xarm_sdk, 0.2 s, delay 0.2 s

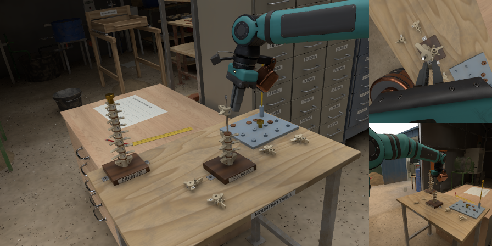R 827 -8 219, 14 21 -97, 82 -57 0, 10. Camera 338 740 605, 62 -66 -43, -76 -65 -10
arm.set_servo_cartesian([826.8, -8.3, 218.6, -179.9, -14.5, 55.3])
arm.set_gripper_position(81)

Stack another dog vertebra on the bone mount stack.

arm.set_servo_cartesian([827.3, -7.8, 157.7, -179.8, -13.2, 55.3])
arm.set_gripper_position(4)
